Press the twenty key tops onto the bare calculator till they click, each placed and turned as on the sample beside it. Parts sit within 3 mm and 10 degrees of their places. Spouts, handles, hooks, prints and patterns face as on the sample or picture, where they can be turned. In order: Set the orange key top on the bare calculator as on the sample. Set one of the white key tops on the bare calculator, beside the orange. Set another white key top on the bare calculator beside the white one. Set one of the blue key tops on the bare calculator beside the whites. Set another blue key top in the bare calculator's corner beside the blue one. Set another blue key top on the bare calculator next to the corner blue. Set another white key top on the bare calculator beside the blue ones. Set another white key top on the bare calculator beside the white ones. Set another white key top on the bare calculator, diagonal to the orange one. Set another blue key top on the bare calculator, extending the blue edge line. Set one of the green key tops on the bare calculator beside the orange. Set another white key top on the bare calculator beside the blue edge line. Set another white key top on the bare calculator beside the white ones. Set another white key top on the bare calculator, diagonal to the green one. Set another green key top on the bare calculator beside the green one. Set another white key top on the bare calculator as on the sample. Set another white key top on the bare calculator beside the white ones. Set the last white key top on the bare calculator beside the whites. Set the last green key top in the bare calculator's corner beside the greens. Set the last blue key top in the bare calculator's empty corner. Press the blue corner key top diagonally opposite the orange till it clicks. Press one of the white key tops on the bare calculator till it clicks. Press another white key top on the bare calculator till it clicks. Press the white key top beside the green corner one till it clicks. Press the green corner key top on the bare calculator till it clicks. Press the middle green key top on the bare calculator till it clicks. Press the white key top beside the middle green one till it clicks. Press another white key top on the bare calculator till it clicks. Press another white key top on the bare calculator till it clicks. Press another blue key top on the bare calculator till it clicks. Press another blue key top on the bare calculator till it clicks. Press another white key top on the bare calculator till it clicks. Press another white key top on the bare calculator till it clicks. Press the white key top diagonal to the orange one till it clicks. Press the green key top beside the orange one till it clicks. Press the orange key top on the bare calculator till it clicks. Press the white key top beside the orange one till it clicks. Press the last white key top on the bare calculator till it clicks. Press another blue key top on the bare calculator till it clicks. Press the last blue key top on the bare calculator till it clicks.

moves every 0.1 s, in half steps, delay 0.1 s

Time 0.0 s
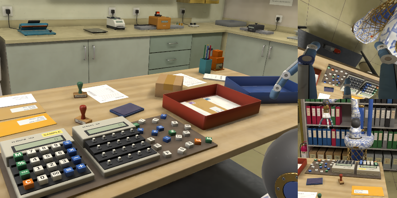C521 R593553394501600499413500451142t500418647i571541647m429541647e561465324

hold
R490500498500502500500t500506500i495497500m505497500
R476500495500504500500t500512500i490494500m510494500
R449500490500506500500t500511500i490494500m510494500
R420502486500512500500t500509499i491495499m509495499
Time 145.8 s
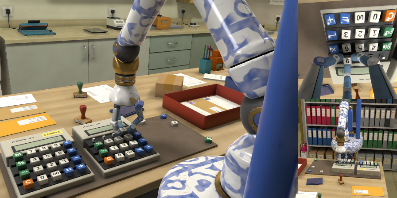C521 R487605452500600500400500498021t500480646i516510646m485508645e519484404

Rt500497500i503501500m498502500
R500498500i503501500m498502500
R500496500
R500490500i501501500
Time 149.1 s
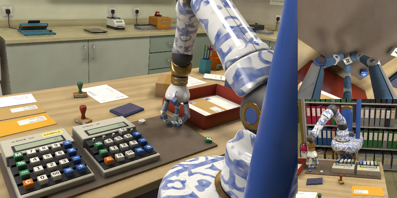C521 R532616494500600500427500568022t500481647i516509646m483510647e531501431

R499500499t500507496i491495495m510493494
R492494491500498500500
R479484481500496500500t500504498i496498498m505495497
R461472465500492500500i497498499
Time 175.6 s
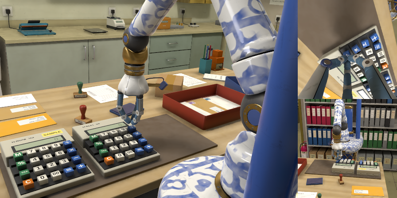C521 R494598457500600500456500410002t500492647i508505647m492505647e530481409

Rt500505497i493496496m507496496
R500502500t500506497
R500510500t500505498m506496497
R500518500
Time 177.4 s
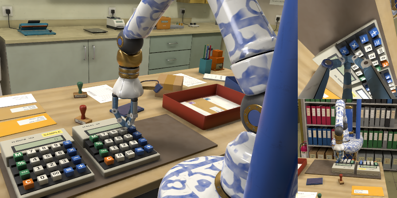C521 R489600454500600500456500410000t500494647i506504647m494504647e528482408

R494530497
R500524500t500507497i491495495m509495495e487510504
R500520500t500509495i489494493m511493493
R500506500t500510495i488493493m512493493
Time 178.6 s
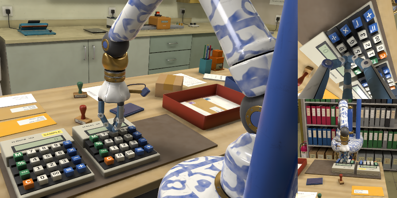C521 R480602448500600500456500410000t500494647i506503647m494504647e523483406

R500520500
R500506500
R499490499
R489486491
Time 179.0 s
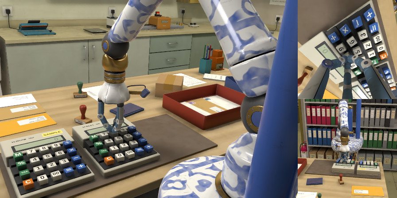C521 R480602448500600500456500410000t500494647i506503647m494504647e523483406

R478488483
R471498481
R471508481
R483520488
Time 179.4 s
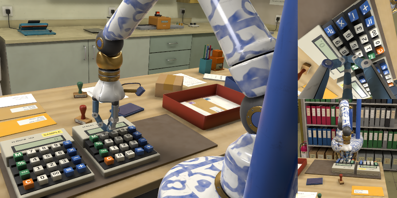C521 R476600445500600500456500410000t500494647i506504647m494504647e521483404

R494528497
R500524500
R500520500
R500506500
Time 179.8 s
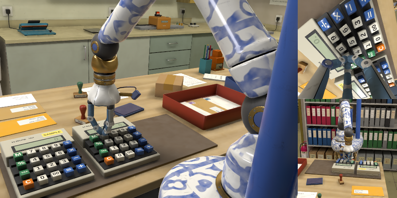C521 R473602443500600500456500410000t500494647i506503647m495504647e519484405

R499490499
R489486491
R476488484
R471498481
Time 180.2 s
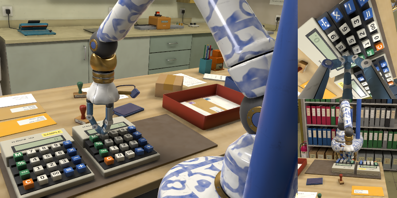C521 R472600442500600500456500410000t500494647i506504647m494504647e520484404

R472506480
R483516488
R496524496
R500520500
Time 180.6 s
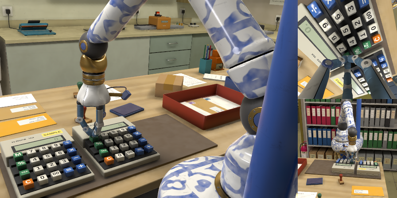C521 R467602439500600500456500410000t500494647i506504647m494504647e516485403

R500522500
hold
hold
R500506500
R501490499
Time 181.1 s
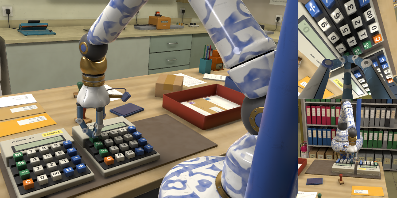C521 R467602439500600500456500410000t500494647i506503647m495504647e516485403

R510486487e509486483
R520488475
R522500471
R519510474
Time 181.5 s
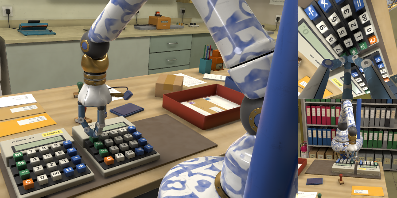C521 R469600436500600500456500410000t500494647i506504647m494504647e518483400

R512526483
R504538493
R500528500
R500520500
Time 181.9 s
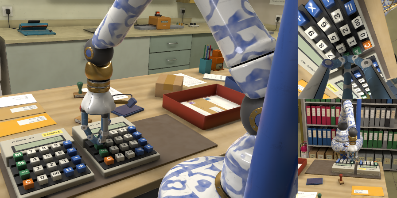C521 R471604432500600500456500410000t500494647i506503647m495504647e518483399

R500504500
R503490503
R513484510
R525488517
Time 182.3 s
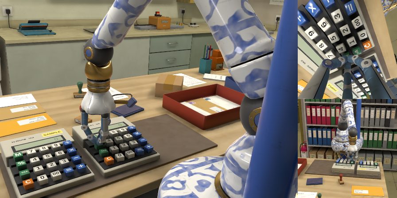C521 R471603432500600500456500410000t500494647i506504647m494504647e519482399

R531498520
R528508520
R517520512
R506530503
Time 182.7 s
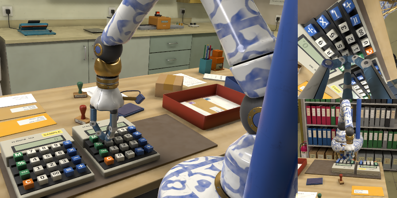C521 R477602436500600500456500410000t500494647i506504647m494504647e522481401

R501524501t500507497i491495495m509494495
R501520501t500509495i489493493m511493493
R500506500i488493493m512492493
R504490501
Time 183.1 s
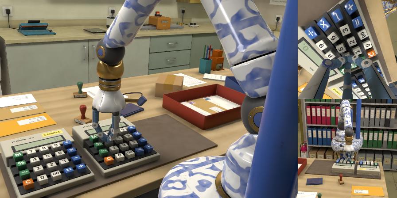C521 R478604436500600500456500410000t500494646i506504647m495504647e521482402

R514484509
R524488516
R528498520
R528508520t500510495
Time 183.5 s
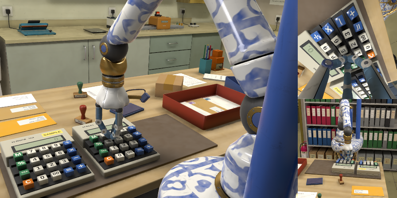C521 R481601438500600500456500410000t500494647i506504647m494504647e524480402

R517520512
R506530503
R500524500t500507497i491495495m508494495
R501520501t500509495i488494493m511493493
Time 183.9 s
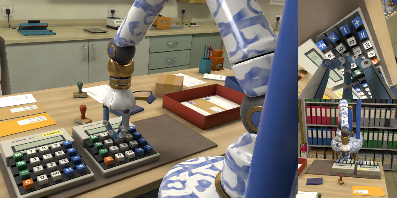C521 R485604441499600500456500410000t500494647i506503647m495504647e525481404

R500506500i488493493
R501490501t500509495m512492493
R514486509
R525488517
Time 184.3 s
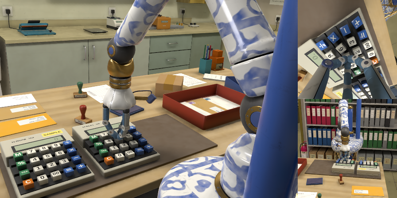C521 R485603441500600500456500410000t500494647i506504647m494504647e526481403

R528498520e508496503
R526506519
R517520512
R507530504
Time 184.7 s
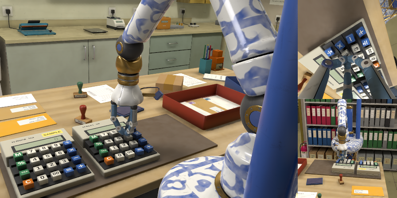C521 R491602445500600500456500410000t500494647i506504647m495504647e528480404

R503524500
R503520500
R501506501
R504490501
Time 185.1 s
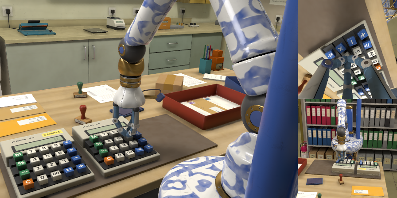C521 R491604445499600500456500410000t500494646i506503646m495504647e528480405

R514486509
R524488516
R528498520
R528506520
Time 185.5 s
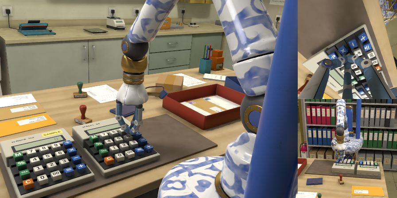C521 R494602447500600500456500410000t500494646i506503647m495504647e530479405

R517516512
R507524504
R500520500t500507497i491495495m509494495
R500522500t500509495i488494493m511493493
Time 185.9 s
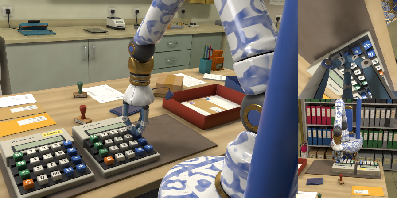C521 R498604450500600500456500410000t500494646i506503647m495504647e531480407

Rt500510495
hold
R500522500i488493493
hold
R500520500
R500504500
R503490497
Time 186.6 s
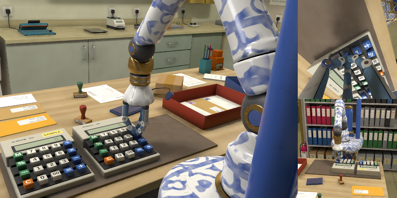C521 R498604450500600500456500410000t500494646i507503646m495504646e531480407

R510486487
R517488475
R520500469
R520512472
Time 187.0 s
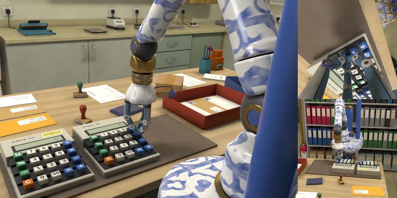C521 R500602447500600500456500410000t500494647i506504647m494504647e533478404

R512526483
R504538496
R500528500t500507497i491495495m509494495
R500520500t500509496i488493494m511493494
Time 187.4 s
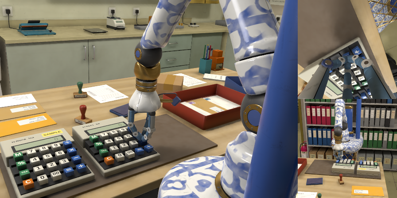C521 R503605443500600500456500410000t500494646i506504646m495504646e533478405

R500504500i488493493m512492493
R499490499
R489486491
R475488483t500510495
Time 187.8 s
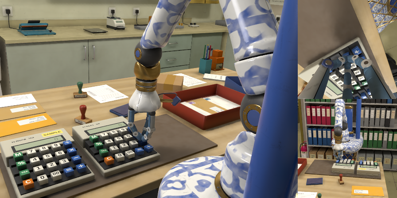C521 R503605443500600500456500410000t500494647i506504647m494504647e534477404

R469498480
R471506481
R483520488
R494530497
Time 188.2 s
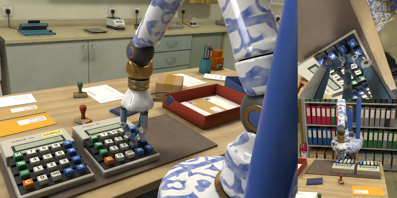C521 R497604439500600500456500410000t500494647i506504647m494504647e531477402

R500524500e483510508
R500520500t500509495
R500506500
R499490499
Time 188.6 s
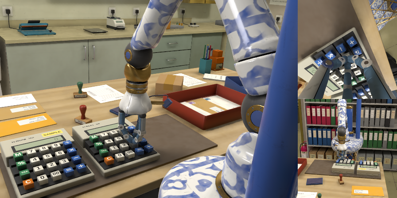C521 R496605439500600500456500410000t500494647i506504647m495504647e529478402

R487486490
R476488481
R469498480
R472506482
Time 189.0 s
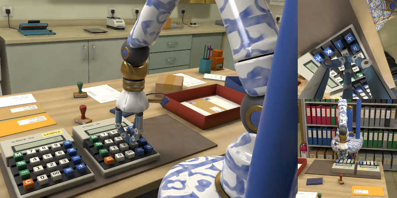C521 R494603437500600500456500410000t500494647i506504647m495504647e529477400

R483520488
R496530496
R500522500
R500520500
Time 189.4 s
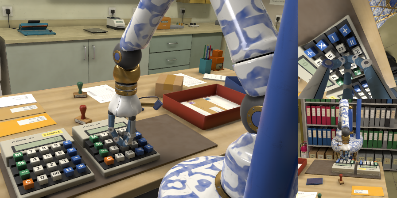C521 R489605434500600500456500410000t500494647i506503647m495504647e526478401

R500506500
R499490499
R489484491
R478488483
